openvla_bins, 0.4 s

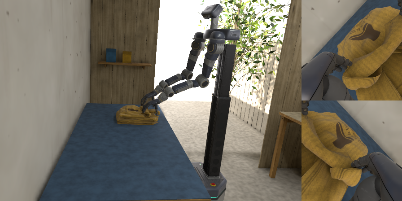R -25 44 2215, -21 95 23, -92 -11 -37, 95, tips 15 -9 124, 21 101 126, 4 102 125, -13 102 122, -28 101 104. L -4 101 2001, -20 95 23, 98 22 -4, 96, tips 15 8 124, 21 -102 125, 4 -102 126, -13 -103 122, -28 -102 104. Base. Camera 1494, 7 -97 -25

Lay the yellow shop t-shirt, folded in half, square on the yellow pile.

127 128 128 129 130 122 253 128 128 128 128 128 128 128 128 128 128 128 128 128 128 128 127 128 128 129 130 122 254 128 128 128 128 128 128 128 128 128 128 128 128 128 128 128 128 128 128
